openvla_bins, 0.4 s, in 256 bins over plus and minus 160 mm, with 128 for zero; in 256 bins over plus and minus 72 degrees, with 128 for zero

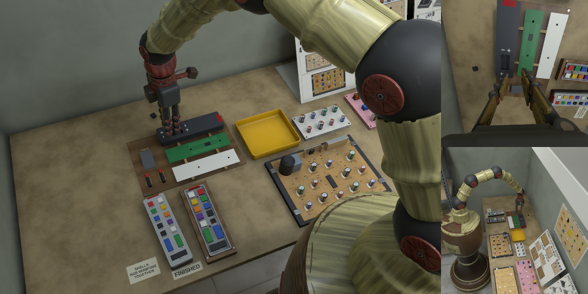R -145 -60 1106, -2 60 80, 51 69 -51, 34. Base. Camera 957, 2 -60 -80

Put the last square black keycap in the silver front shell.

90 75 173 128 124 122 65 128 128 128
